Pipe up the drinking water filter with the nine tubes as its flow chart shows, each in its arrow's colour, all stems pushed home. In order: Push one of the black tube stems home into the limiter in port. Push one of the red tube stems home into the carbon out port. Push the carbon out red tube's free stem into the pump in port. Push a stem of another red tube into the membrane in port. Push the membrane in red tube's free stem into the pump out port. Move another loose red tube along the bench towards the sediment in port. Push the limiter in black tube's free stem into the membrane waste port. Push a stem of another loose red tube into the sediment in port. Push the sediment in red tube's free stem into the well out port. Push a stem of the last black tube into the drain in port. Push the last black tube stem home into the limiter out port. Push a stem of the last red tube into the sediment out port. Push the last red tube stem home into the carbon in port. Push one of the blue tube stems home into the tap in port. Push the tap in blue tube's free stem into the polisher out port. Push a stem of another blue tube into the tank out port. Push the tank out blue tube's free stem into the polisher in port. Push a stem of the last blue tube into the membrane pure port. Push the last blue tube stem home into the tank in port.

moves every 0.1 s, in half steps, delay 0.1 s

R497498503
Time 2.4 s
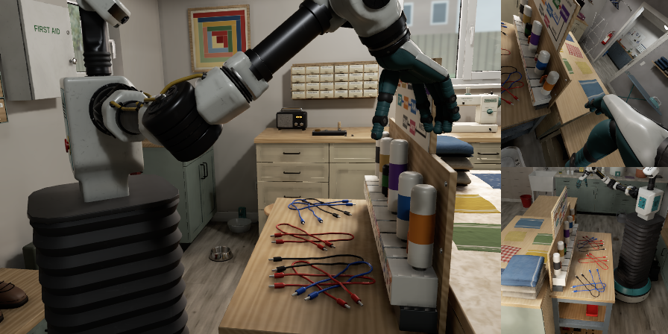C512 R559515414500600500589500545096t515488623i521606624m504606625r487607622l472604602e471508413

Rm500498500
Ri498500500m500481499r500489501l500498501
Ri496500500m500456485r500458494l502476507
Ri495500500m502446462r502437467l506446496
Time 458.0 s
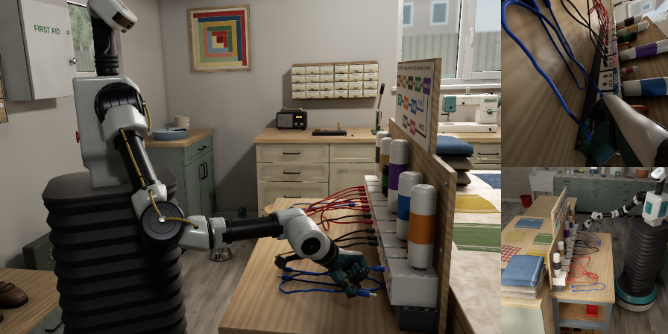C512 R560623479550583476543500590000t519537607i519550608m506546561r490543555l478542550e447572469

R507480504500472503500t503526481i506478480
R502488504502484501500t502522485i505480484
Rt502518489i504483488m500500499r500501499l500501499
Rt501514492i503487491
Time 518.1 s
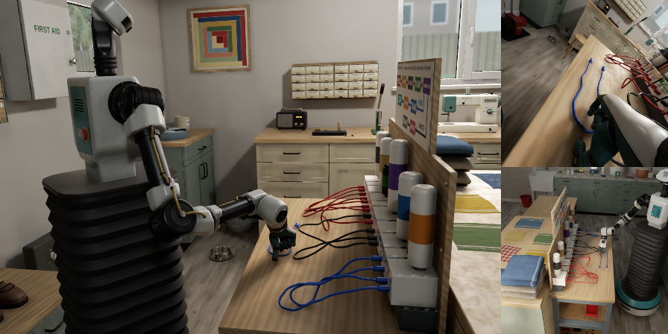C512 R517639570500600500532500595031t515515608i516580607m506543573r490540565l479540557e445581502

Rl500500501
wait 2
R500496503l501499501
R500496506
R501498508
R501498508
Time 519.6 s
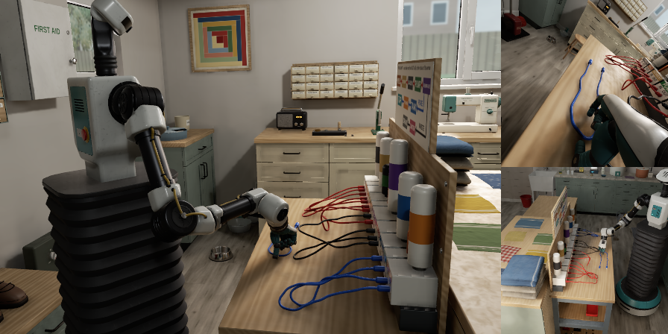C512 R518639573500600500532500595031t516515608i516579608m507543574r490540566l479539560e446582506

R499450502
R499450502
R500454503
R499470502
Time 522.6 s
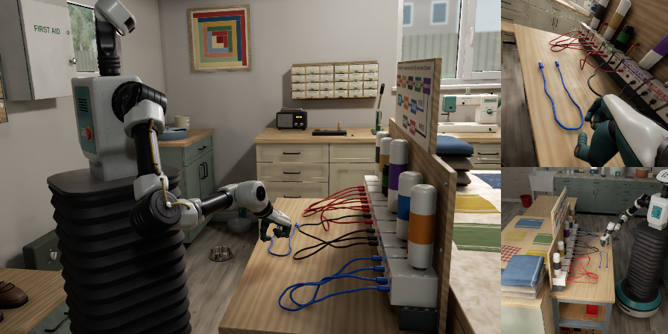C512 R514624568491598518588499548011t517529607i518566607m506543575r490540566l478539560e439571493

B546529492
B549531491
B552532490
B555534490
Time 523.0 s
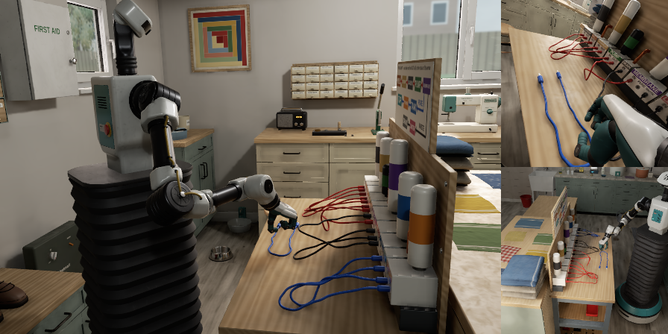C512 R521624587491598518589499546011t517529607i518566607m506543575r490540566l478539560e445571511

B555535490
B554534490
B552532490
B550531491
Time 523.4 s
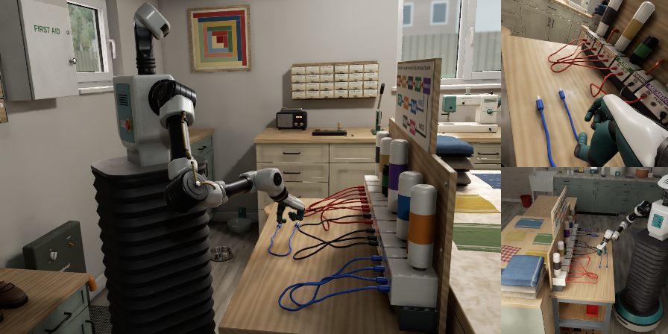C512 R530624608492598518590499543011t517529607i518566607m506543575r490540566l478539560e451570534

B545528492
B539525493
B532520494
B525516495
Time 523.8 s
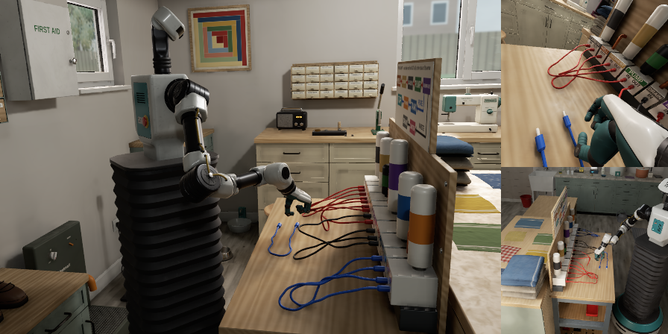C512 R539624626492598518591500541011t517529607i518566607m506543575r490540566l478539560e458570554

B518511496
B510506498
hold
hold
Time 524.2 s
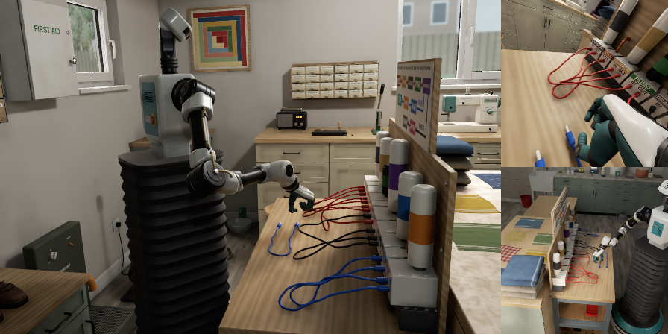C512 R542624633492598519592500540011t517529607i518566607m506543575r490540566l478539560e461570562

hold
hold
hold
hold
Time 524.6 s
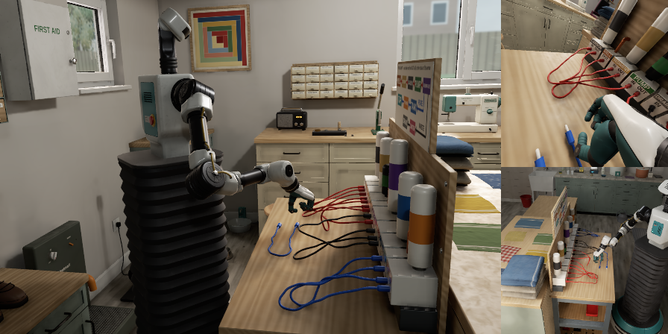C512 R542624632492598519592499540011t517529607i518566607m506543575r490540566l478539560e461570562

hold
hold
hold
R499498502
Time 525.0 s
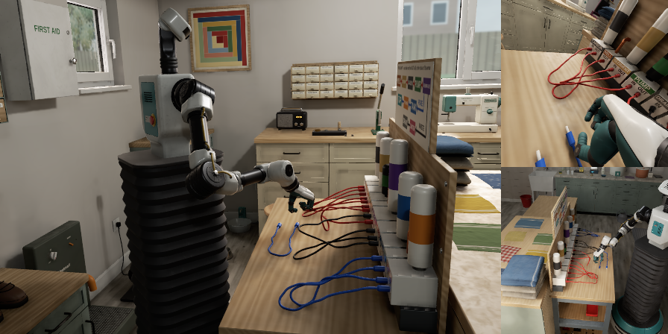C512 R542624633492598519592499540011t517529607i518566607m506543575r490540566l478539560e461570562

hold
R500498503500502500500
R497500497503510500500
R492502491506522502500
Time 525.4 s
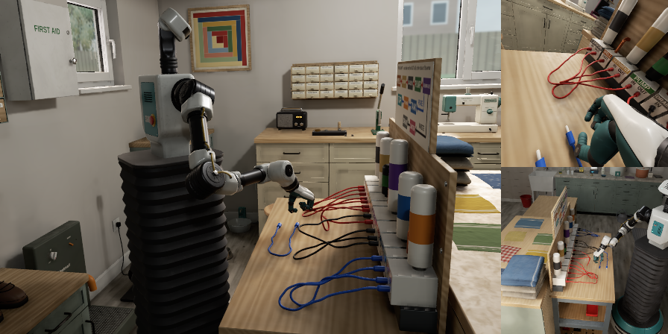C512 R542624633493598519592499540011t517529607i518566607m506543575r490540566l478539560e461570562

R485506484509534502500
R482508482512544502500
R480510477514550502500
R478512476514554502500
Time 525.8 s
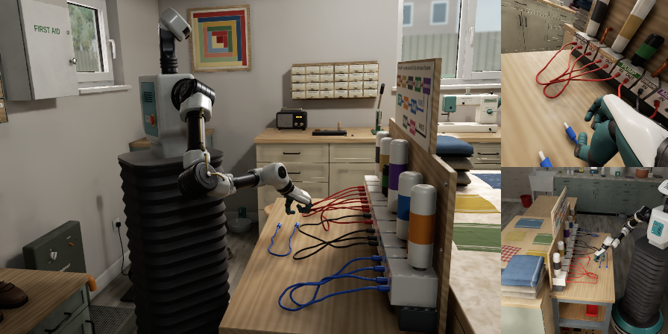C512 R539625629497596527599499517011t517529607i518566608m506543575r490540566l478539560e455570562

R478512476513552500500
R480510480513548498500
R484508481511542496500
R486506486510534498500
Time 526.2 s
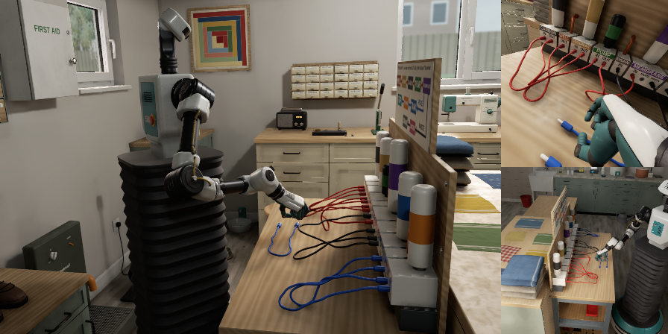C512 R536627625507593535599498484011t517529607i518566608m506543575r490540566l478539560e444572564

R491506489507526498500
R492504494504520498500
hold
hold
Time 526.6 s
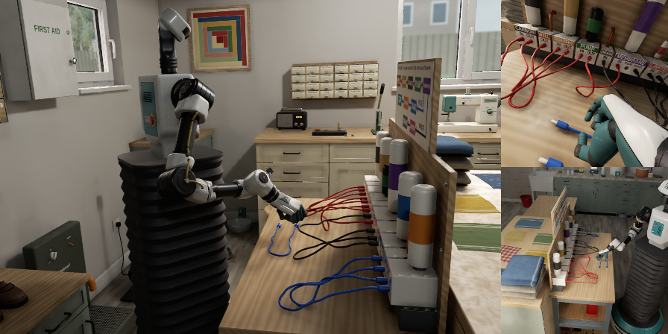C512 R534629623515592537595498468011t517529607i518566608m506543575r490540566l478539560e438574567

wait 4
R502498504
hold
hold
hold
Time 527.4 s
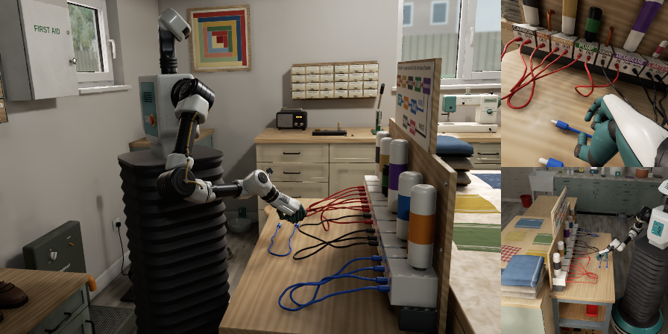C512 R534629623515592537594498467011t517529607i518566608m506543575r490540566l478539560e437574568

R508512515
R514528527502498501500
R517542536
R517546533
R512542523501498498500
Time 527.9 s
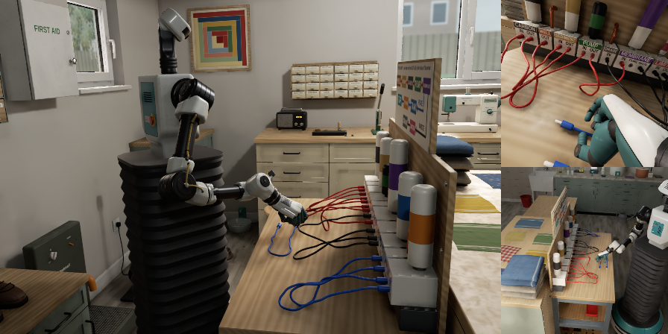C512 R536633626514591538595499468011t517529607i518566608m506543575r490540566l478539560e437579575

R507534514
R500520506
hold
hold
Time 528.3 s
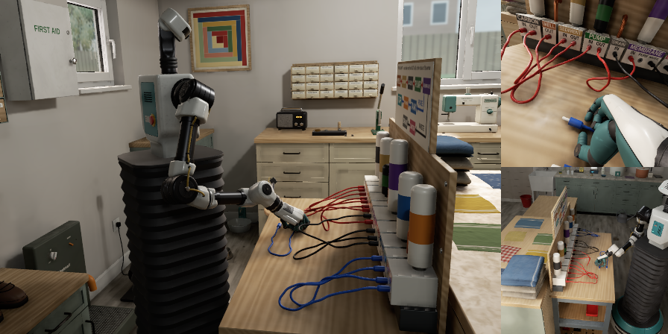C512 R538640629514591539595498469011t517529606i518566608m506543575r490540566l478539560e437583581

hold
Rt500504501i500495500
R502502501
Ri501495500
Ri501495500
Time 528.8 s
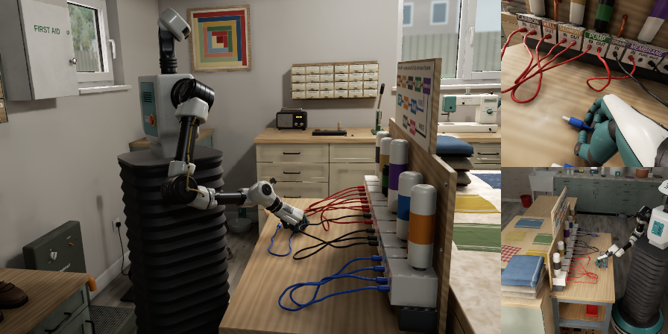C512 R538640629514591539595498469006t518532606i518563608m506543574r490540566l478539560e437583582

Ri500495500
Rt499502500i500495500
Rt499503500i500495500
Rt499503500i500495500
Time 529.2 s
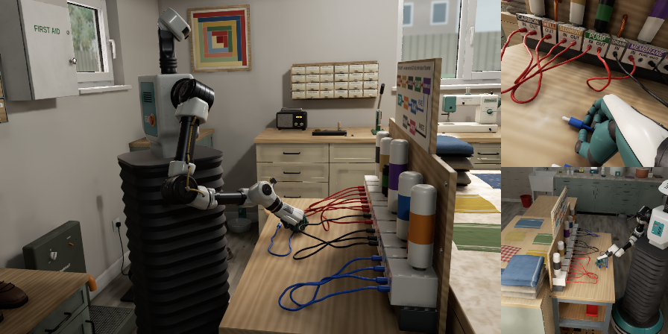C512 R538640629514591539595498469001t518534606i518557608m506543574r490540566l478539560e437583581

Rt499499501i500495500
Rt501509495i502491494m500501498r500500498l501500499
Rt502520488i504482486m500500497r500500497l501500497
Rt503527480i506476479m500500497r500500497
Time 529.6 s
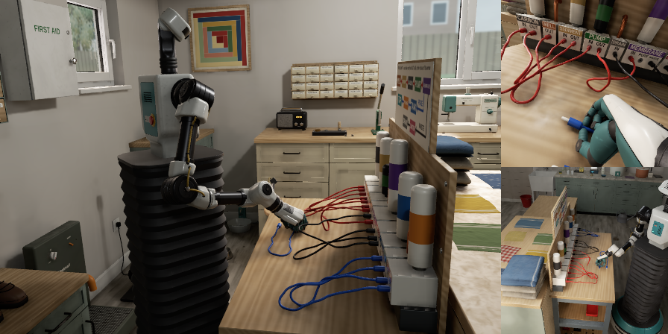C512 R538640629514591539595498469000t518535606i519553608m506543574r490540566l479539560e437583581

Rt503525482i505477481m500500497r500500497l501500497
Rt503525483m500500497r500500497
Rm500500497r500500497l500500498
Ri506476481m500500497r500500497l500500498
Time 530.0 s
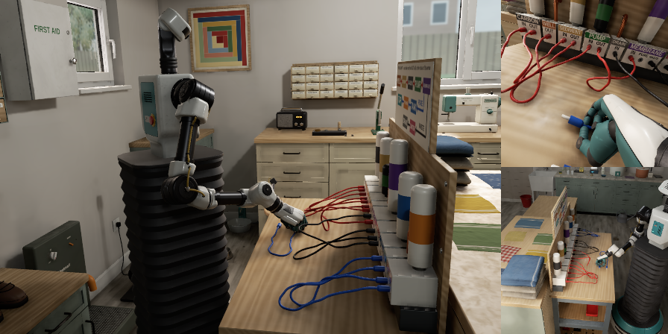C512 R538640629514591539595498469000t519538604i519553607m506543570r490540562l479539556e437583582

Rm500500497l500500498
Rm500500497r500501497l500501498
Rm500500497l500501498
Rm500501498
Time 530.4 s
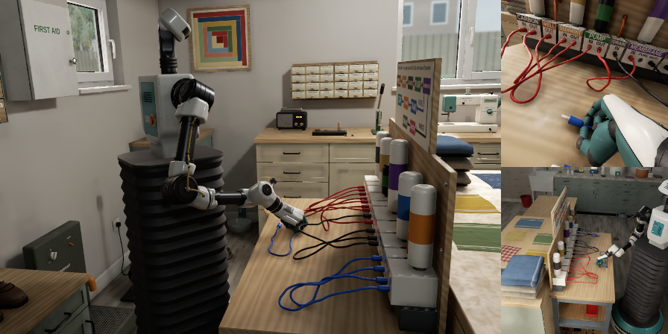C512 R538640629515591539595498469000t519538605i519553607m506543566r490540559l479540553e437583582

R499498502m500501498r499501499l500501499
R499480502m500501499l500501499
R500458500499502502500t503525482m500501499r500501499
R508430491499512502500t502522485i505478483m500501499r500501499l500501499
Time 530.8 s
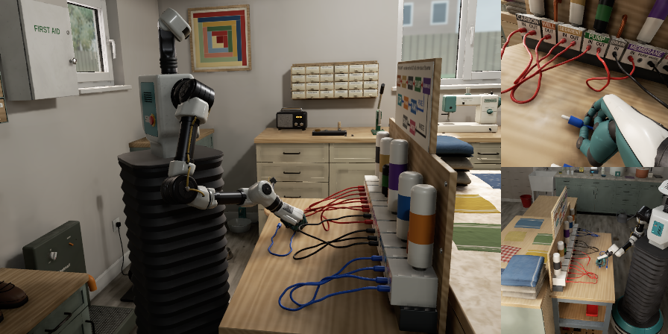C512 R538639629514591539595498469000t519538605i519553607m506545563r490541557l478541551e437582581

R515416476497524503500t502518489i505481487m500501498r500501498l500501498
R525418455495540503500t501514492i503484490m500501498
R534428442493554505500m500500499r500501499
R541440433493562505500t502518489i504482487m500499501
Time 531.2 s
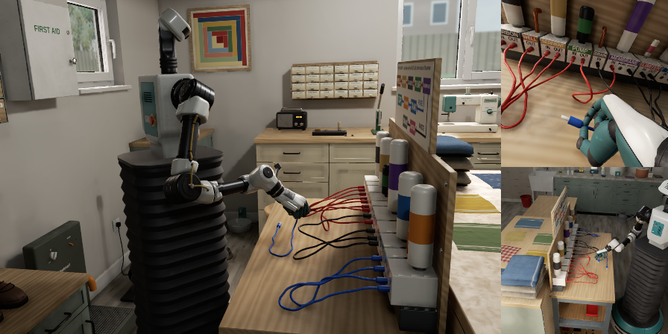C512 R541624623519592534588499452000t518538606i519553608m506546561r490542555l478542550e441580575

R547450430496564505500t502521486i504480484l500500501
R552460426496564505500t503523484i505478482
R558470423497566503500t503525482i506476480r500501501
R562480421497566500500t503526481i506475479
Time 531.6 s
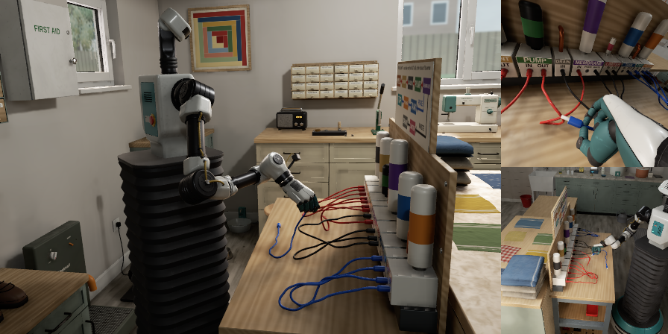C512 R550616609528594522561501421000t518538605i519553608m506545562r490543555l478542550e454578571

R566488420498564499500
R574500419494564498500
R580510421493562496500
R576518433490554497500
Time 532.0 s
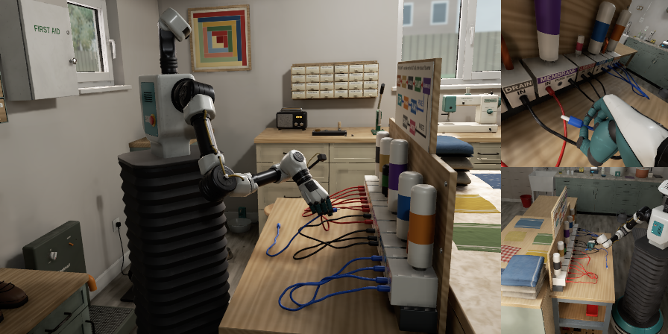C512 R563615592535593507523499403000t518539605i519554608m506545562r490544556l478542551e470576571

R568522445488544498500i507474478
R553522459490532499500
R542520470490524499500
R529516478493516499500
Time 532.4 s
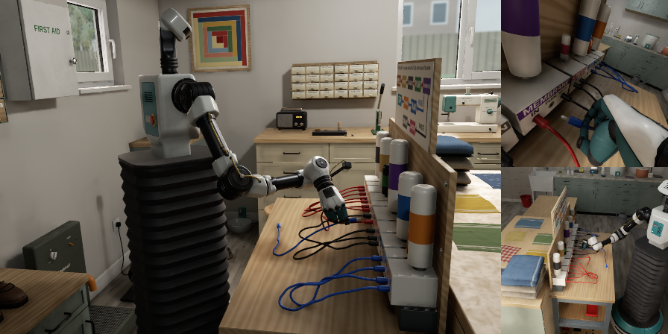C512 R576619581536593492496493400000t518539605i519554608m506545562r490544556l478542551e482578583

R519510487493510499500
R511504493496506499500t503522484i506477482r499500499
Rt502518488i504480486m500501499r499501498l500500499
Rt502515491i504484489m500501498
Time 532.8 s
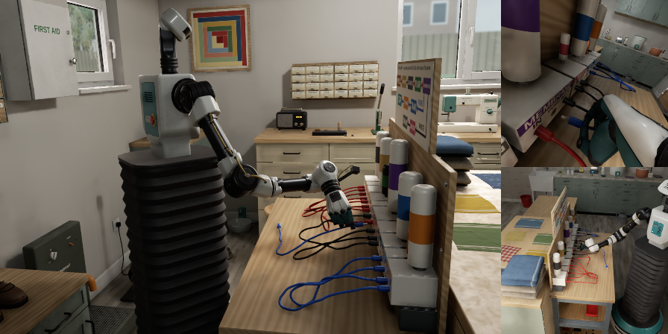C512 R580621578535593486489489401000t518539606i519553608m506545562r490544555l478542550e487579589

Rt501512493i503486491m500500499r500500499
Rm500500501
Rr500500501l501500501
Rm500500501
R496496502r500500501
hold
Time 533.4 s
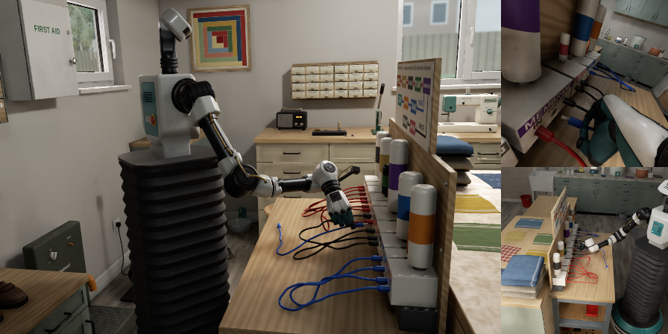C512 R580621578535593486489489401000t518538606i519553608m506546562r490544555l478542550e487579590

Rm500500501
hold
hold
R500496503502506504500
R502496504502514510500
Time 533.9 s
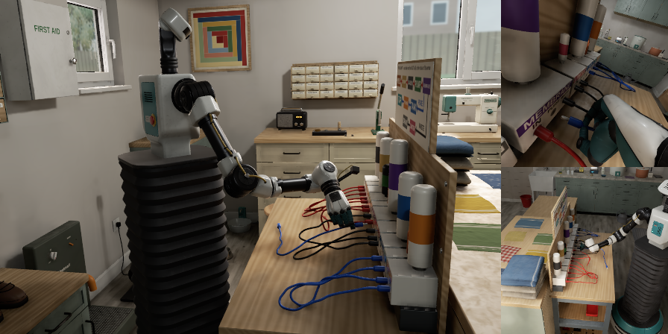C512 R579621578535593486489489401000t518538606i519553608m506545563r490544556l478542551e487579590

R503496505502520513500
R506496505502522513500
R510496503502518510500
R513496503502514507500
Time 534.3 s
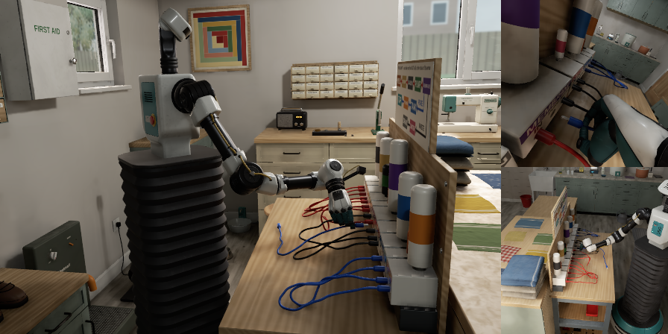C512 R580621579527595484479490403000t518538606i519553608m506545563r490544556l478542551e493578595

R509498502
hold
R498496499
hold
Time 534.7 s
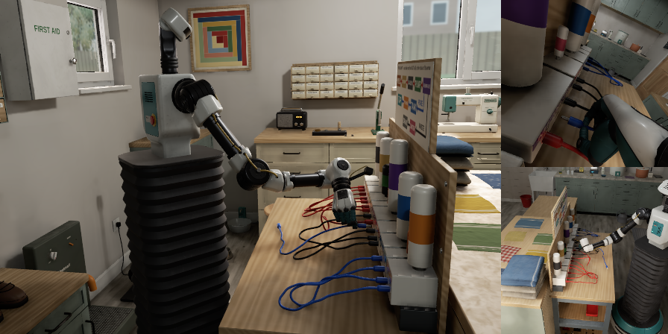C512 R582622579523596483473490404000t518538606i519553608m506545563r490544556l478542551e497576599

hold
hold
R502496501500502500500
R504496501
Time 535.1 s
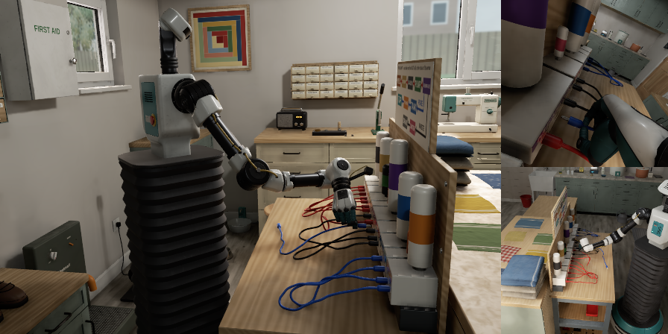C512 R582621579523596483473490404000t518538606i519553608m506545563r490544556l478542551e497576599

R509496502
R510496501
R511496499
R513496498
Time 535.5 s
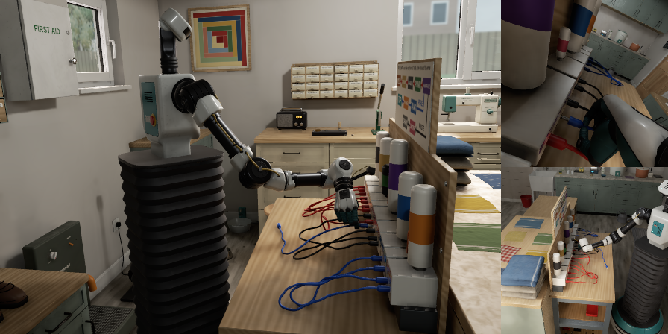C512 R584621579523596483473490404000t518538606i519553608m506545563r490544556l478542551e499575600

R508496499
Rt502516491i504484489
Rt502518488i504481486
Rt503521486i505479484
Rt503523484i506477482
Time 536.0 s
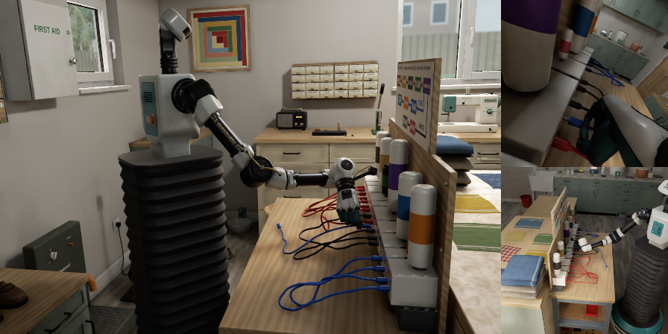C512 R585621578523596483473490404000t518538606i519553608m506545563r490544556l478542551e501575602

R500496500t504526480i507475478
R503496500
R507496498498500496500
R511496499497500492500
R516494500495500488500
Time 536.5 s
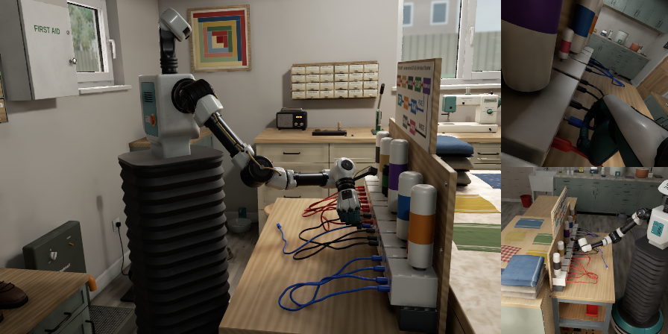C512 R585622578523596483473490404000t518539606i519554608m506545563r490544556l478542551e501575602

R520494501495498488500
R520492501498498490500i507474478
R523492501
R526490501
